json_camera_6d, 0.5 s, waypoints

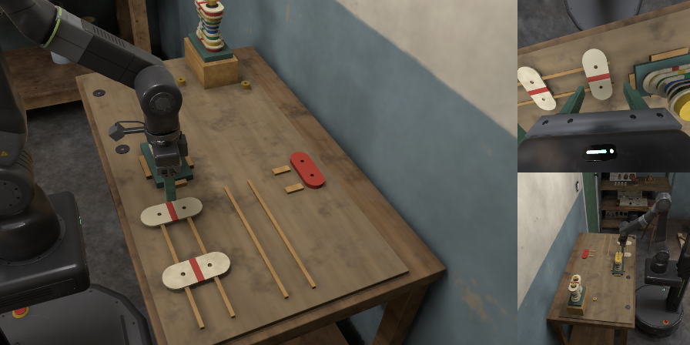R -193 22 1052, -4 74 67, -27 -65 71, 72. Camera 823, 4 -74 -67
{"arm": {"position": [-0.193, 0.022, 1.052], "rotation": [-0.962, 0.149, -0.229, -0.269, -0.652, 0.708], "gripper": 0.072}}

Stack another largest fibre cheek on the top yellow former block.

{"arm": {"position": [-0.191, 0.056, 1.065], "rotation": [-0.923, 0.226, -0.310, -0.382, -0.626, 0.680], "gripper": 0.072}}
